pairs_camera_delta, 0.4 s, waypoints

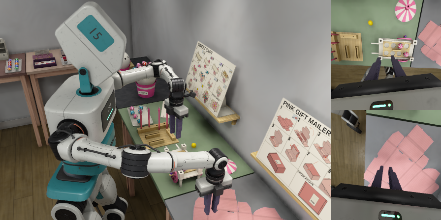R 176 390 1185, -1 85 52, 93 -18 31, 20. L 49 112 1462, 0 86 52, 54 44 -72, 39. Base. Camera 1054, 1 -85 -52

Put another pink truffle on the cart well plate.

R: position x=+0 y=+0 z=+0 | L: position x=-51 y=-76 z=+126 rotation rx=+0.1 ry=+2.9 rz=+2.4 | base forward=+0 left=+0 turn_left=+0.0
